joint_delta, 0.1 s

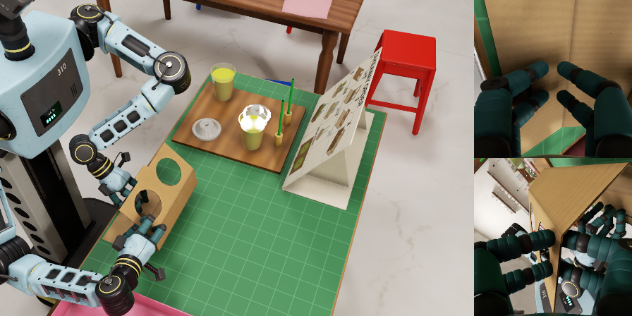R joints 20 29 -6 87 -70 100 -37, 439 -148 136, -19 96 -22, -59 -29 -75, 0, tips 19 -5 107, 19 8 109, -19 7 108, -19 -7 108. L joints 82 -2 -114 116 -139 95 128, 337 -55 22, 60 1 -80, 80 2 60, 8, tips 19 12 131, 19 -12 131, -19 -12 131, -19 12 131. Torso joints 658. Base. Camera 853 -655 1125, -23 60 -77, 93 38 2

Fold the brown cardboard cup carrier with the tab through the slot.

R510519466509410477310500t500503498i500490492m500493494r500507495 L496499494492499494500523t500500500i500477504m500483505r500500500 B500500500
